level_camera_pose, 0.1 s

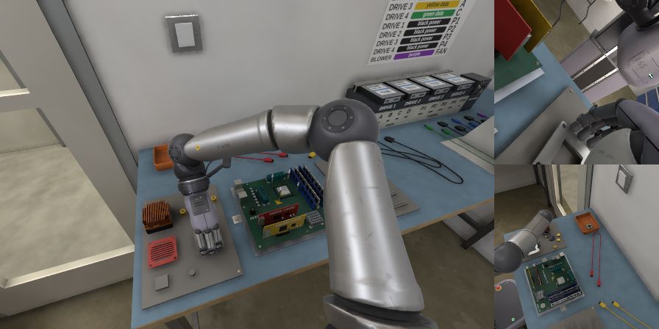R -80 456 267, 0 100 0, 34 0 -94, 51, tips 12 8 105, 17 71 106, 3 71 105, -11 72 102. Base. Head -30 42. Camera 476, 0 67 74, 100 0 0
R480614317500600500534500406051t500500500i500500500m500500500r500500500 B500500500 E500500

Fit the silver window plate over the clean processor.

R480614317500600500534500406032t500504500i500497499m500495500r500495500 E499500
